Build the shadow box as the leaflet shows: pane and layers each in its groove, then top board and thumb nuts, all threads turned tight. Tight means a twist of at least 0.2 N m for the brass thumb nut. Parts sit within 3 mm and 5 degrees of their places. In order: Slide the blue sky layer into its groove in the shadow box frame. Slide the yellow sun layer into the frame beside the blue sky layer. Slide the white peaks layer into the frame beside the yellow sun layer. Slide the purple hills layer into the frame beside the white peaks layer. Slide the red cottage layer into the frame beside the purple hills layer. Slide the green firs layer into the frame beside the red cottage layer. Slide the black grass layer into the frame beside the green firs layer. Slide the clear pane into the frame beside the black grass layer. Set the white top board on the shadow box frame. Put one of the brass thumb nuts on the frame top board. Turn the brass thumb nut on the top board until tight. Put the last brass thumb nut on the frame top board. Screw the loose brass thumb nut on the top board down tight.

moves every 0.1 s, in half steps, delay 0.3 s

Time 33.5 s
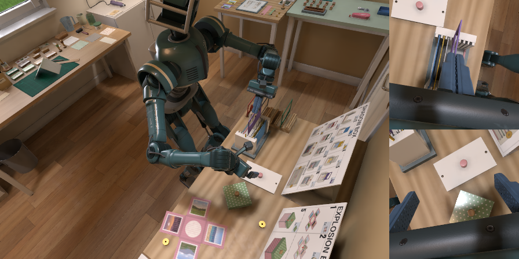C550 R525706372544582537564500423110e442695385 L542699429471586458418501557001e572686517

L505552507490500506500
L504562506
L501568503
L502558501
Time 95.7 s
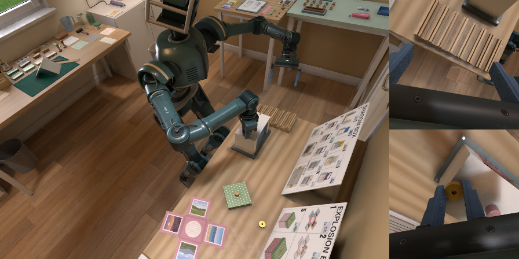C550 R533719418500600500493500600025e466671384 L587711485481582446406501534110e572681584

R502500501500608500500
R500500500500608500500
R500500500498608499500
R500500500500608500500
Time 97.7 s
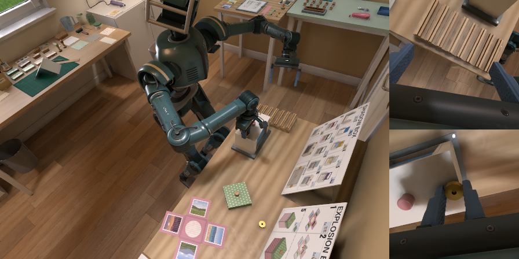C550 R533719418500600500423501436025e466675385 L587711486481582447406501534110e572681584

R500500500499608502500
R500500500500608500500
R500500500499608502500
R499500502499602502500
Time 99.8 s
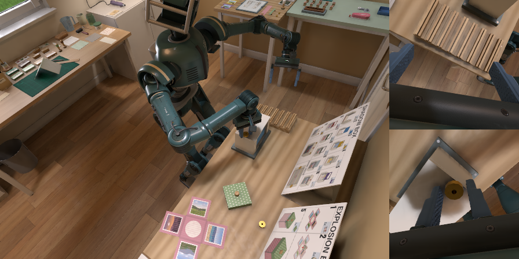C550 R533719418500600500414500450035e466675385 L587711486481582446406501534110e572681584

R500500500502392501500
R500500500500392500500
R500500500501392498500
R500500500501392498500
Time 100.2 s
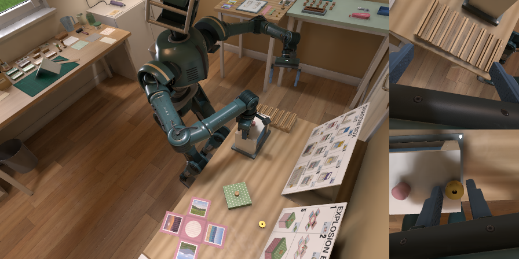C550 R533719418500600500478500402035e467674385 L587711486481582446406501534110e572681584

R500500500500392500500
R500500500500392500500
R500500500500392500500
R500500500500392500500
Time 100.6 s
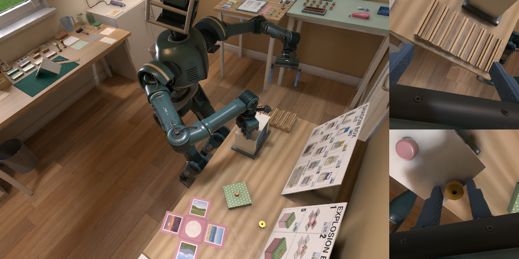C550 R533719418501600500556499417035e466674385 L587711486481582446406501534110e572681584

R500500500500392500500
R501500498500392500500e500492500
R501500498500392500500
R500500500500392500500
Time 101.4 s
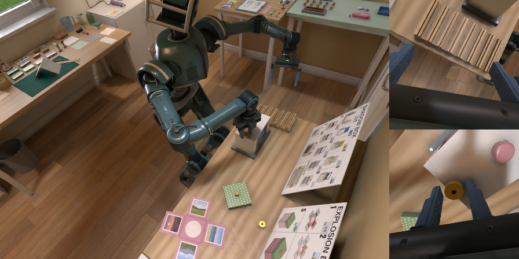C550 R533719418501600500579500562035e466672384 L587711486481582446406501534110e572680584

R500500500499392502500
R500500500499400502485
hold
R500500500500502500500
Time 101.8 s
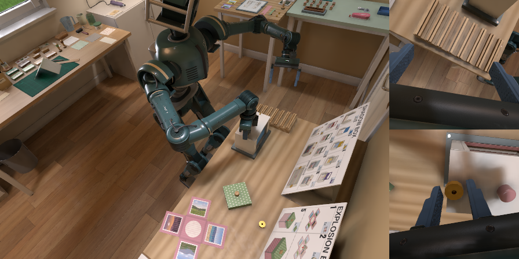C550 R533719418501600500509500600035e466671384 L587711486481582446406501534110e572680584

R500500500500554500500
R500500500500592500500
R500500500500606500500
R500500500500608500495
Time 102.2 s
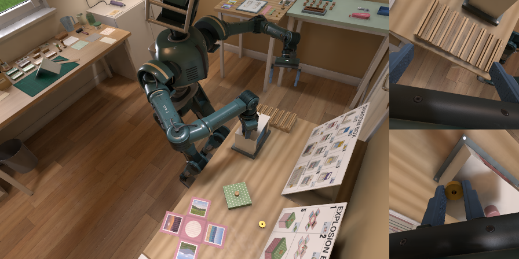C550 R533719418500600500485500599024e466671385 L587711486481582446406501534110e572680584

R500500500500608500500e498498499
R500500500500608500500
R500500500500608500500
R500500500500608500500
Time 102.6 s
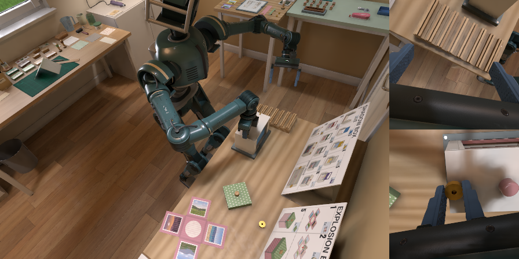C550 R533719418500600500560500580024e466672385 L587711486481582446406501534110e572680584

R500500500498608499500
R500500500498608499500
R500500500500608500500
R500500500500610500500
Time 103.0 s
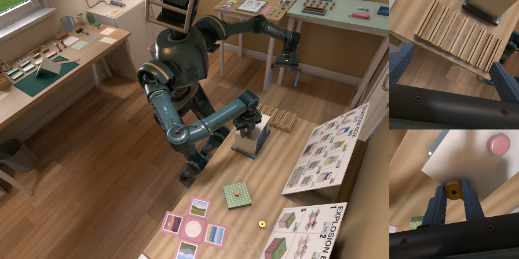C550 R533719418500600500599500511024e466673385 L587711486481582446406501534110e572680584

R502500501500610500500e502500501
R502500501500608500500
R500500500500608500500
R500500500500608500500
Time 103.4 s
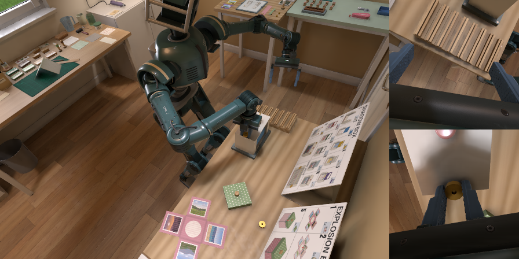C550 R533719418501600500576500435024e466674385 L587711486481582446406501534110e572680584

R500500500500608500500
R500500500499608502500
R500500500499608502500
R500500500500608500500e503496499
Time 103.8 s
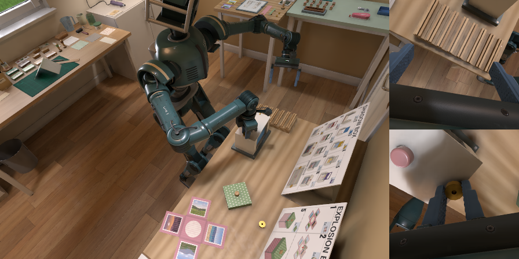C550 R533719418501600500504500400024e466675385 L587711486481582446406501534110e572680584

R500500500500608500500
R500500500499608502500
R500500500499608502500
R500500500499608502500
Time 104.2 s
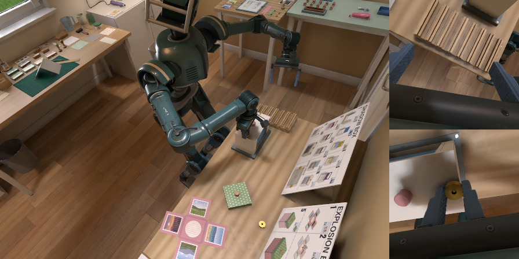C550 R533719418501600500430501429024e466675385 L587712486481582447406501534110e572681584

R500500500499610502500
R500500500499608502500
R500500500500608500500
R500500500500602500500
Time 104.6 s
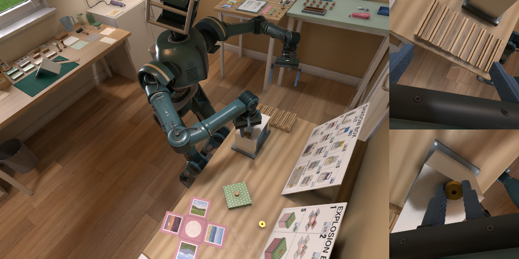C550 R533719418501600500400501502024e466676385 L587711486481582446406501534110e572681584

R500500500500564500500
hold
hold
hold
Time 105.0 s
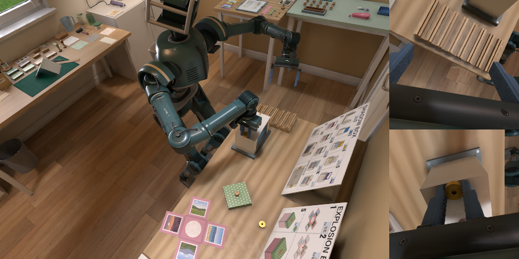C550 R533719418501600500429501571024e466678385 L587711486481582446406501534110e572681584

R500500500500490500512
R499500502500474500500
R499498502500442500500
R500498500500410500500
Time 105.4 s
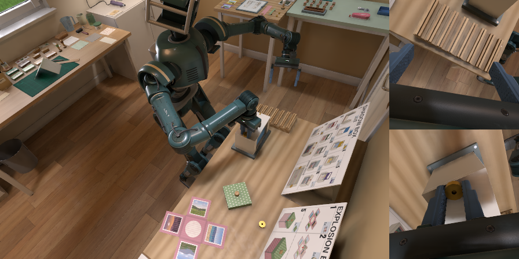C550 R533719418501600500431501573024e466678385 L587711486481582446406501534110e572681584

R501500498500394500500
R500502500500392500500
R500500500500392500500
R500500500500392500500
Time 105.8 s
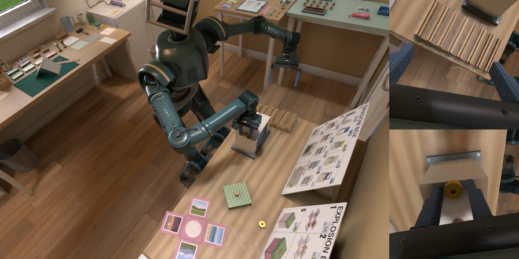C550 R533719418501600500404501529036e466677385 L587711486481582446406501534110e572681584

R500500500500392500500
R500500500500392500500
R500500500500392500500
R498500499500392500500
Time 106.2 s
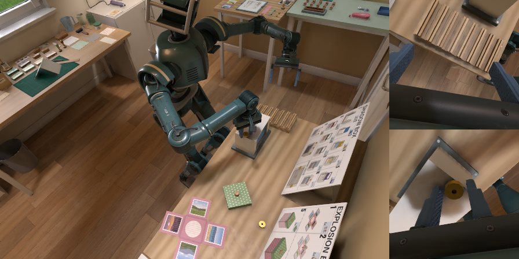C550 R533719418500600500413500450036e466676385 L587711486481582446406501534110e572681584

R498500499500392500500
R500500500502392501500
R502500501502390501500
R502500501501390498500e498490499
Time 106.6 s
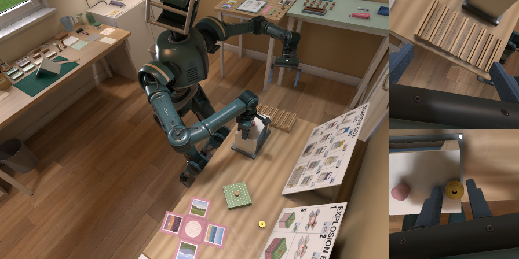C550 R533719418500600500477500403036e466675385 L587711486481582446406501534110e572681584

R500500500501392498500
R498500499500392500500
R500502500500392500500
R500500500500392500500
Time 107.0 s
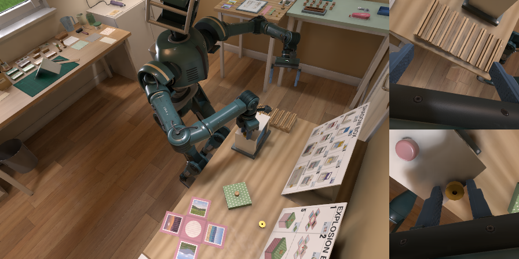C550 R533719418501600500556500417036e466673385 L587711486481582446406501534110e572680584

R500498500500392500500
R500498500500392500500
R500500500500392500500
R500500500500392500500
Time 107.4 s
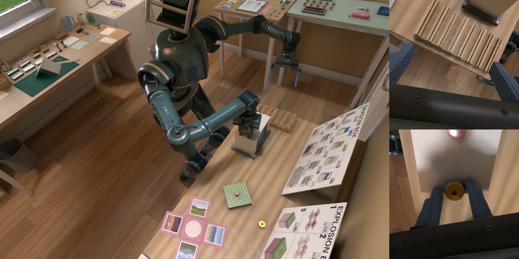C550 R533719418500600500599500485036e466672385 L587711486481582447406501534110e572680584

R500500500502392501500
R500500500502392501500
R500502500500392500500
R500500500500392500500
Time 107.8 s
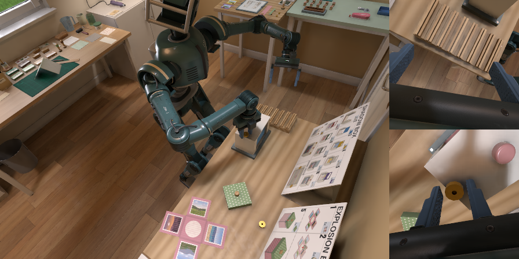C550 R533719418501600500579500562036e466672384 L587711486481582446406501534110e572680584

R500500500500392500500
R500500500500402500483
hold
R500500500500502500500
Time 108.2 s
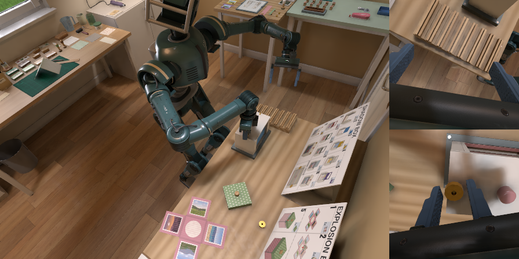C550 R533719418500600500508500600036e466671384 L587711486481582446406501534110e572680584

R500500500500554500500
R500500500500590500500
R500500500500606500493e500498500
R500500500500608500504
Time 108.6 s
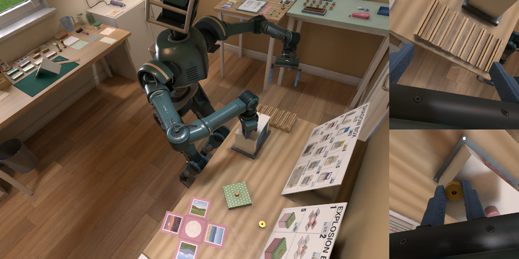C550 R533719418500600500485500599025e466671384 L587711486481582446406501534110e572680584

R500500500500608500500
R500500500500608500500
R500500500500610500500
R500500500499608502500
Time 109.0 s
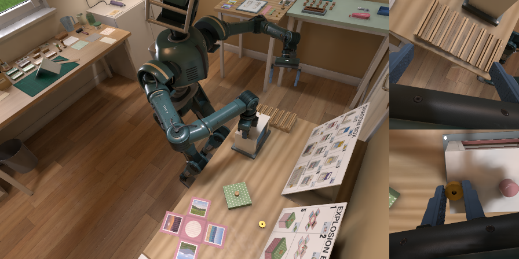C550 R533719418500600500559500581025e466672384 L587711486481582446406501534110e572680584

R500500500499608502500
R500500500500608500500
R500500500498608499500
R500500500499608502500
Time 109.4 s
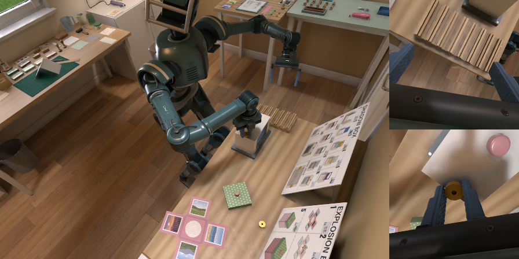C550 R533719418500600500599500511025e466673385 L587711486481582446406501534110e572680584

R500500500500608500500e500500500
R500500500500608500500
R500500500500608500500
R500500500500608500500
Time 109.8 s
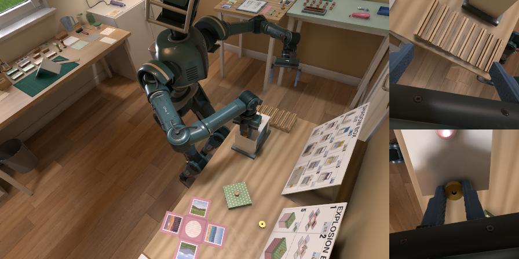C550 R533719418500600500576500435025e466674385 L587711486481582446406501534110e572680584

R500500500499608502500
R500500500499608502500
R500500500500608500500
R500500500498608499500e498502499
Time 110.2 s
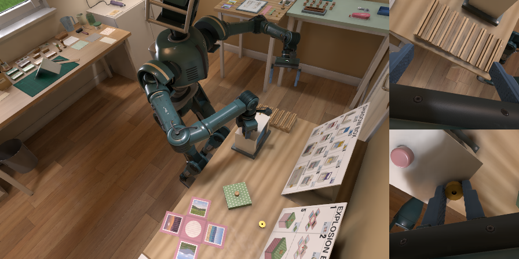C550 R533719418501600500505500400025e466675385 L587711486481582446406501534110e572680584

R500500500500610500500
R500500500500608500500
R500500500500608500500
R500500500499608502500
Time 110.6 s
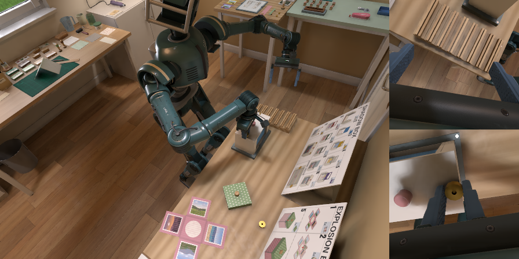C550 R533719418501600500430500428025e466676385 L587711486481582447406501534110e572680584

R499500502499608502500
R500500500500608500500
R500500500500608500500e500500500
R500500500500602500500
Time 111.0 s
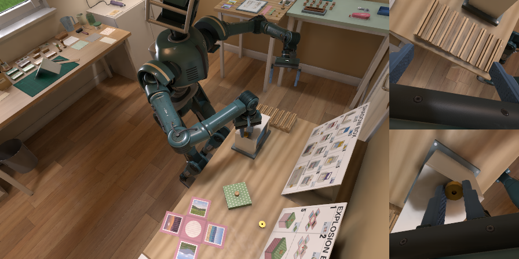C550 R533719418500600500400500502025e466677385 L587711486481582446406501534110e572680584

R500500500500564500500
hold
hold
hold
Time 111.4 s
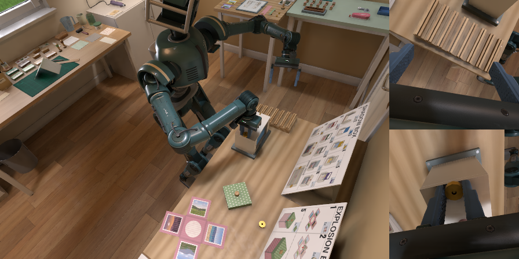C550 R533719418501600500429500570025e466678385 L587711486481582446406501534110e572680584

R502500501500490500511
R502500501500474500500
R500500500500440500500
R500500500500408500500
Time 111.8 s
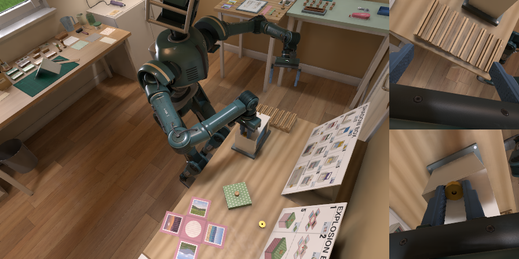C550 R533719418501600500431500572025e466678385 L587711486481582446406501534110e572680584

R500500500500394500500
R500500500500392500500
R500500500500392500500
R500500500500390500500
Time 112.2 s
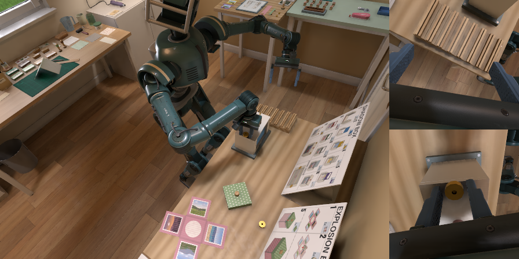C550 R533719418500600500404500528036e466677385 L587711486481582446406501534110e572680584

R500500500500390500500
R500500500500390500500
R500500500500390500500
R500500500502390501500
